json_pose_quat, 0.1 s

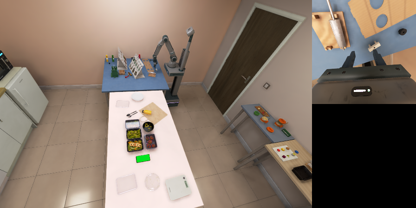R 359 -70 115, -19 -6 -98, -26 -96 11, 54. Base. Camera 1019 2085 1430, -25 -65 -72, -97 22 13
{"arm": {"position": [0.359, -0.070, 0.115], "rotation": [0.042, 0.986, -0.135, -0.091], "gripper": 0.054}, "base": [0.000, 0.000, 0.000]}

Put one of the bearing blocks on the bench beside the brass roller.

{"arm": {"position": [0.353, -0.078, 0.115], "rotation": [0.039, 0.990, -0.084, -0.103], "gripper": 0.057}}
